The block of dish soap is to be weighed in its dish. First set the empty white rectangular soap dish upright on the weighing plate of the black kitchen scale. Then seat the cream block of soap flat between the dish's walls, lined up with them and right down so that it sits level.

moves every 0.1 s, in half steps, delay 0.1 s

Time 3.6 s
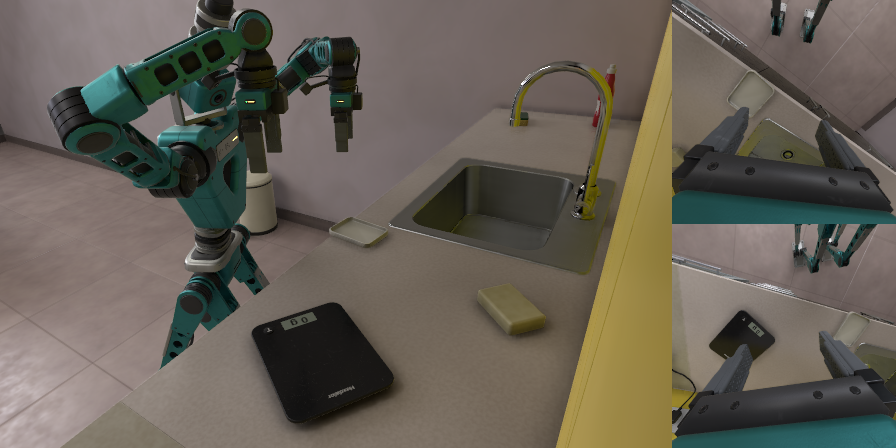C528 R466568445500600500514500599094e400541425 L502588525500600500514500599094e483545595

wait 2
R498500497500502500500
R495502491502506499500
R493502488505508496500
R489502483505510496500e481514492
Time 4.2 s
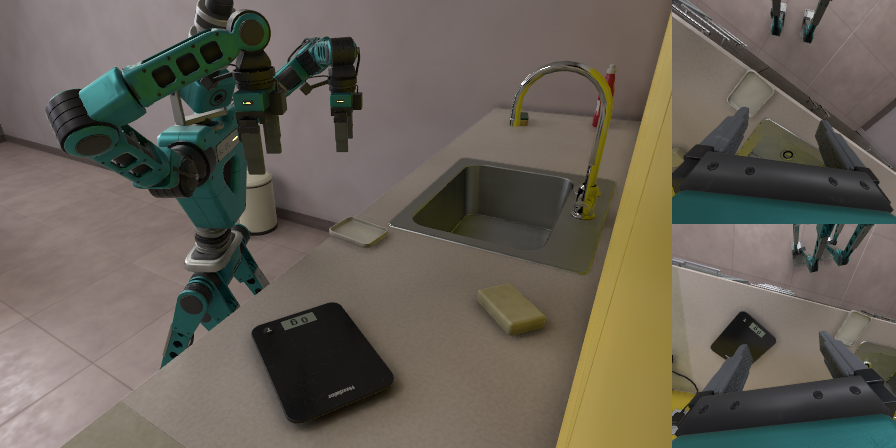C528 R465568443501600502518498598094e399542424 L502588525500600500514500599094e483545595

R488504479506514495500e477514493
R486506475508518494500e473522488
R485510474509520493500e472530484
R485514471509520493500e472534484
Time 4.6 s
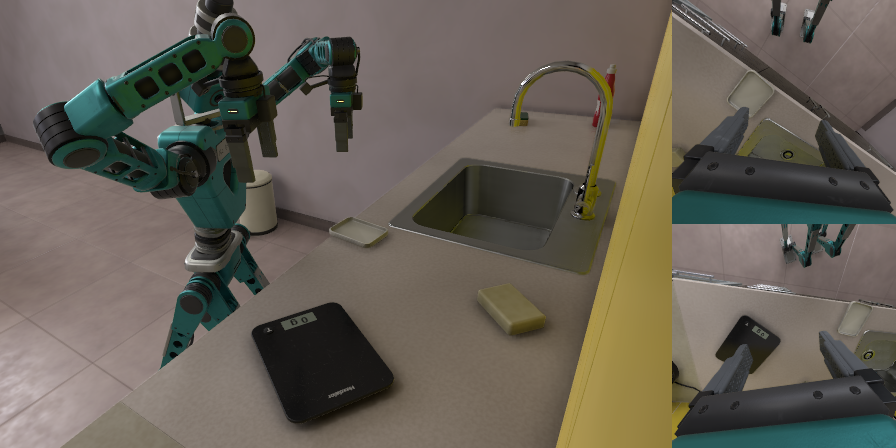C528 R462569439506600506528492596094e395545422 L502588525500600500514500599094e483545595

R485516471512520493500e474540482
R486520473515522493500e475544481
R489524476518522494500e477550480
R493528481518522494500e484554479
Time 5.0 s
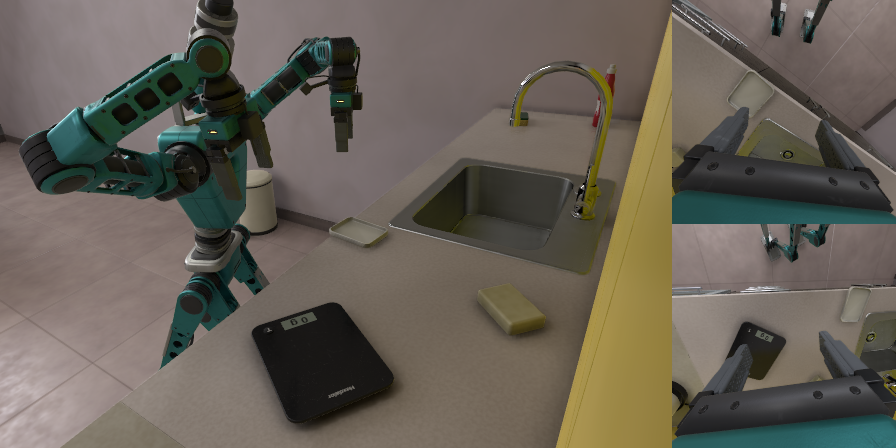C528 R459573432513598516542480588094e389554418 L502588525500600500514500599094e483545595

R498532484519520495500e488560479
R504534489519518495500e497560480
R510534497520516497500e505560481
R516534505520512497500e514560482
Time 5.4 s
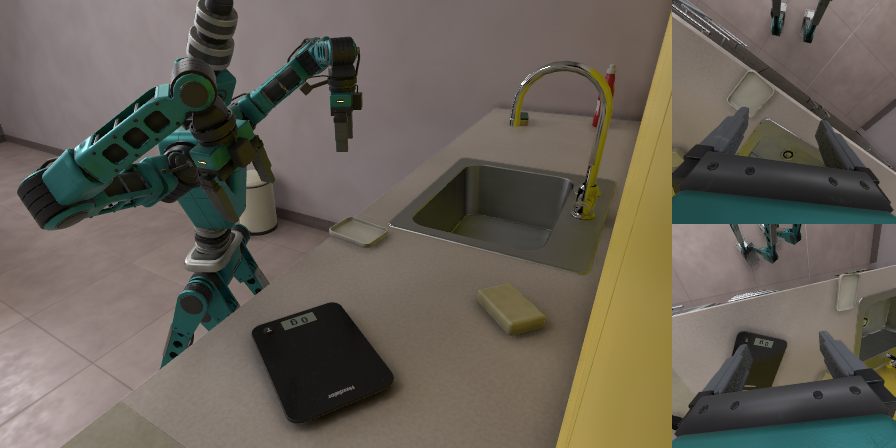C528 R459581430520594528554466577094e387567414 L502588525500600500514500599094e483545595

R524532514519510498500e525556483
R531530524518508501500e533552484
R534528531517504502500e542548485
R541526539512502503500e553544490
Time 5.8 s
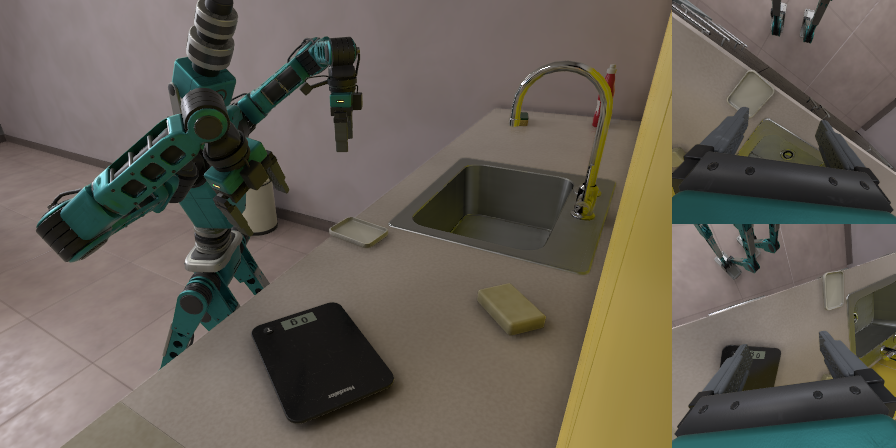C528 R466588435523588541559454566094e394583409 L502588525500600500514500599094e483545595

R545524549509500505500e562538492
R546524556506498508500e568526496 Le500494500
R545526561503496510500e566512500 Le499498498
R541526567496496511500e568502503 Le498500497
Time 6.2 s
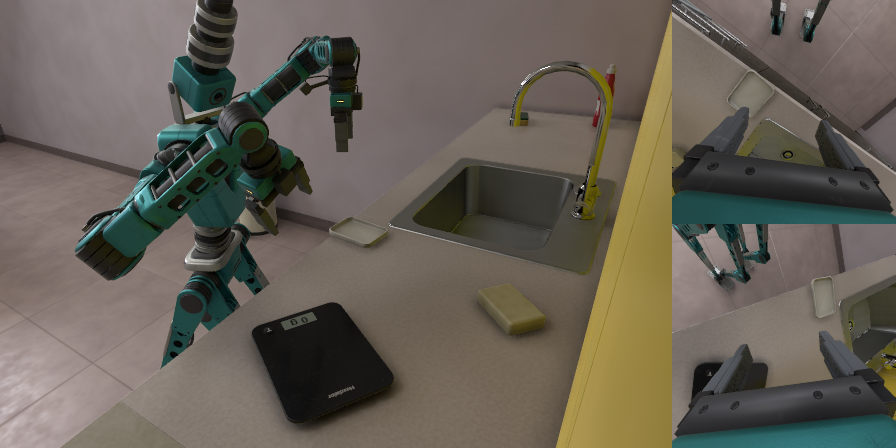C528 R476594447517587546561454565094e408589408 L501589525500600500514500599094e483544595

R539526566491496512500e568494506 Le497500500
R532526564489496511500e563488509 Le497500502
R525526559486496511500e558482513
R520524552485496509500e554478514
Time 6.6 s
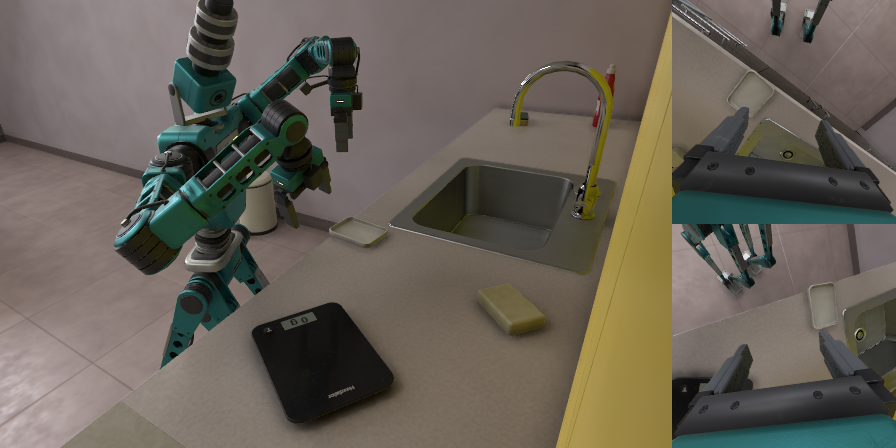C528 R483600461507592538562466571094e423586410 L502588525500600500514500599094e482544595

R517522548482498509500e549470515 Le506506501
R513520543481498507500e542468515
R513518536479498506500e539464518
R509516528480500503500e535466519
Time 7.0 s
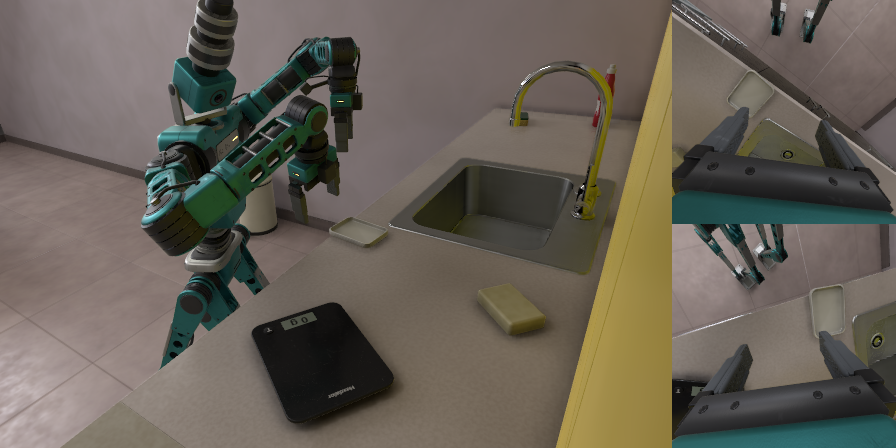C528 R486604469501597526563479575094e431581413 L502589525500600500514500599094e483545595

R507512522481502502500e525466516
R505512516481502502500e522468516
R503510513483502501500e519472515
R502508509486502501500e513472513
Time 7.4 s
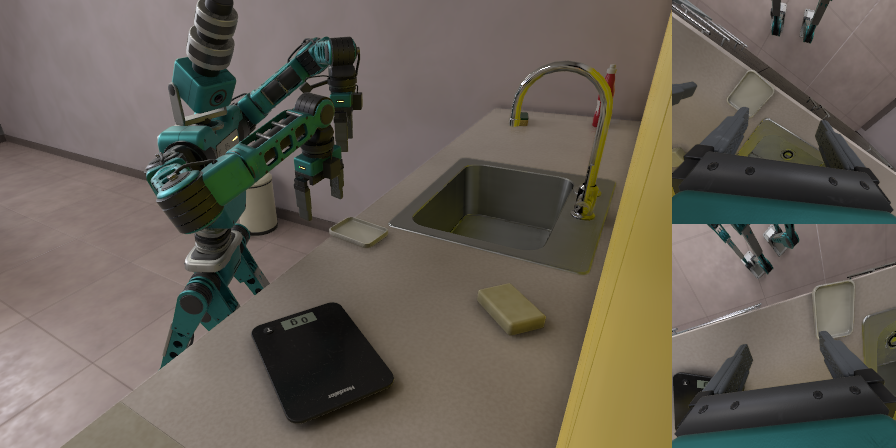C528 R487607474500599511564492577094e437574417 L502588525500600500514500599094e483545595

R501506504487502500500e510474513
R502504503490502500500
R501504502493500501500
R500502500494500499500
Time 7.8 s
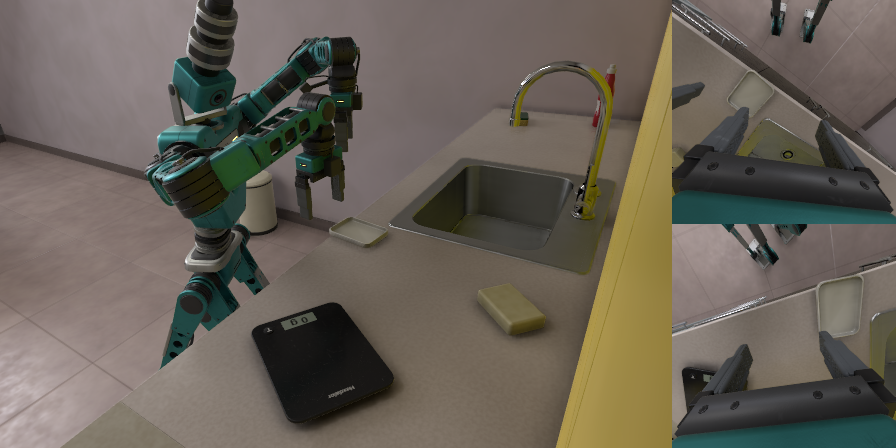C528 R488608475500600501565499576094e441569420 L502588525500600500514500599094e483545595

R500502500
Re498494501
hold
hold
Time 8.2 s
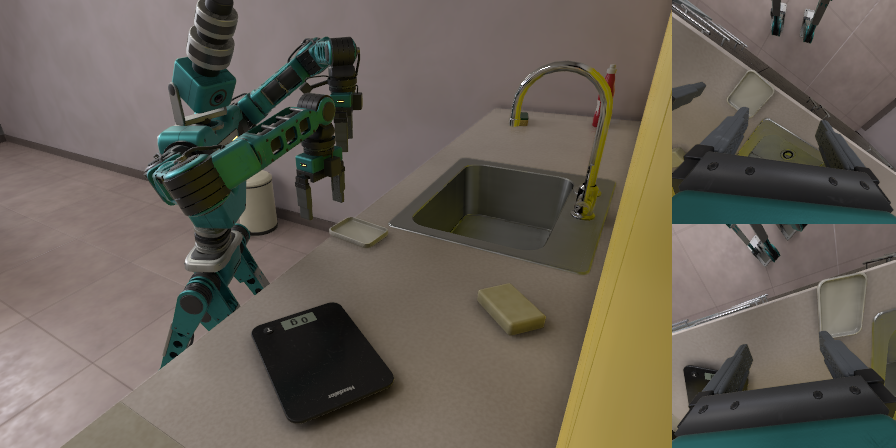C528 R488608475500600500565500576094e441568420 L502588525500600500514500599094e483545595

R506506508500500500460 L501498517
R515514519500500500460 L501496540
R525526536500500500460 L501494567
R535540549500500500460 L503494586e491500580
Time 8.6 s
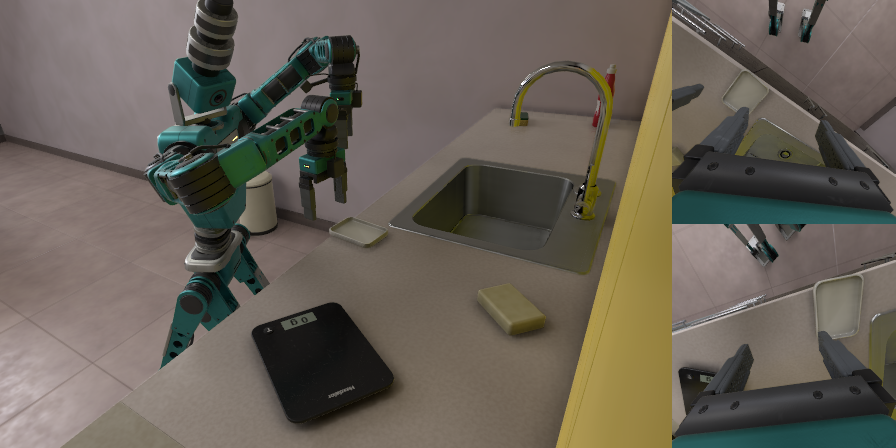C528 R491611479500600500565500576083e445568423 L502588533500600500514500599094e483545603

R543556555501502502460 L504492593e485502585
R542566554502500499460 L503492592e484508581
R531564540502500499465 L502494572e485510562
R517556522 L500496548
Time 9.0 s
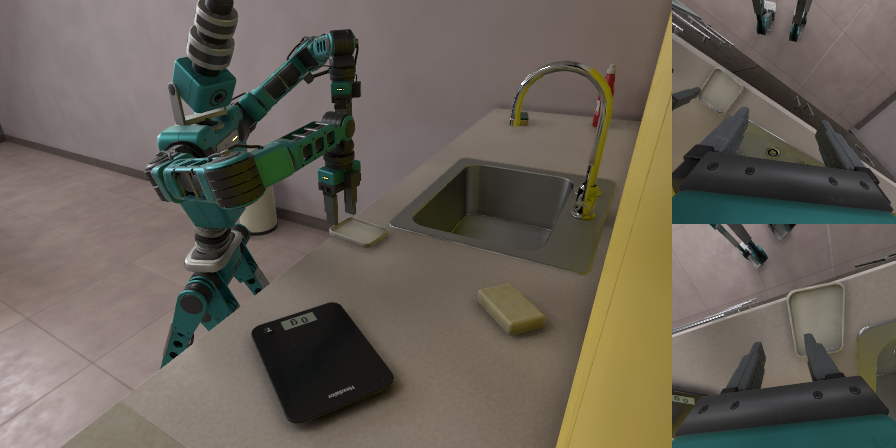C528 R499625490500600500565500576047e456571430 L502586552500600499514501599094e479546621

R507540509 L500498523
R502522503 L501498507
R500508500 L500500500
R500502500
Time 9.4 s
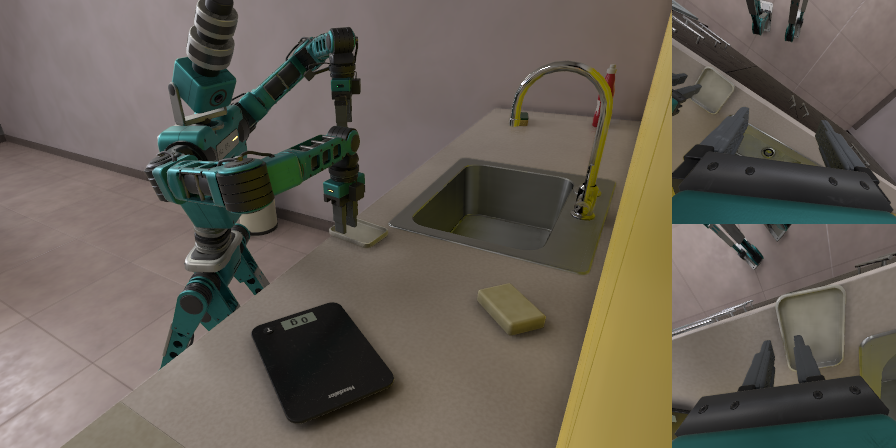C528 R500630492500600501565500576030e457574431 L502586555500600500514500599094e479547623

hold
hold
R500510500
R500520500499498498500
R500528500
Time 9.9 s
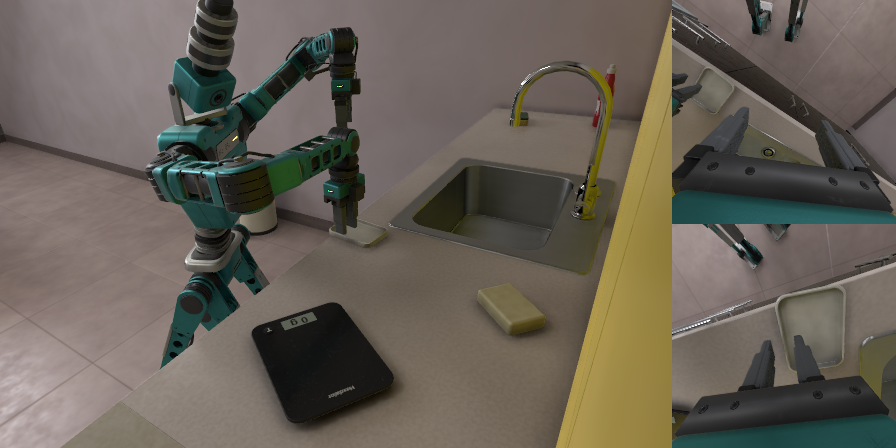C528 R500632492500600500565500576030e458575431 L502586555500600500514500599094e479547623

R500532500
R500526500498500501500
R500518500
R500508500
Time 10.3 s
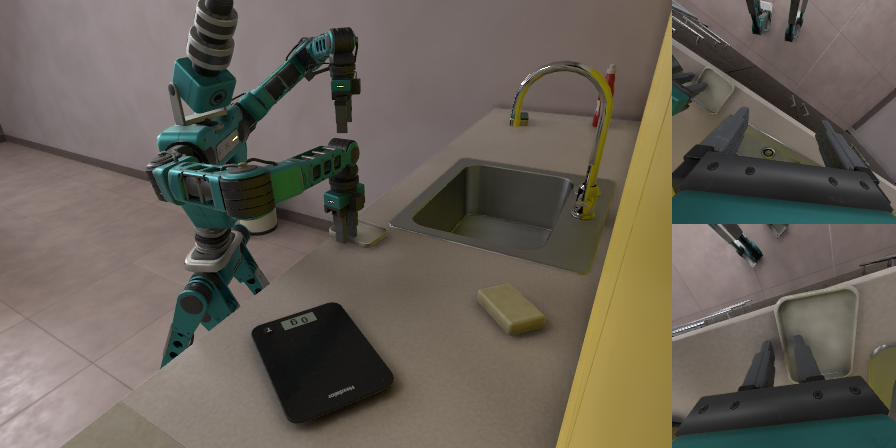C528 R500638492500600499565500576030e458577432 L502586555500600500514500599094e479547623

hold
hold
R500500500
R500498500500500500470
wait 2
